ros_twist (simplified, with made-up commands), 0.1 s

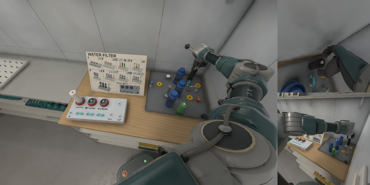R 479 -710 137, 0 -1 -100, 17 -99 1, 54, tips 15 12 124, 24 81 125, 6 81 125, -10 40 66, -22 39 59. Base. Head -27 56. Camera 117 -39 725, 50 -25 -83, -45 -89 0

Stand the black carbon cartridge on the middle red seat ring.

twist: {linear: {x: 0.005, y: 0.003, z: -0.059}, angular: {x: 0.00, y: 0.00, z: 0.00}}
gripper: {position: 0.054}
thumb: {thumb_x: 0.000, thumb_y: 0.000, thumb_z: 0.000}
index: {index_x: 0.000, index_y: 0.000, index_z: 0.000}
middle: {middle_x: 0.000, middle_y: 0.000, middle_z: 0.000}
ring: {ring_x: 0.000, ring_y: 0.000, ring_z: 0.000}
little: {little_x: 0.000, little_y: 0.000, little_z: 0.000}
cmd_vel: {linear: {x: 0.000, y: 0.000}, angular: {z: 0.00}}
head: {pan: 0.00, tilt: 0.00}
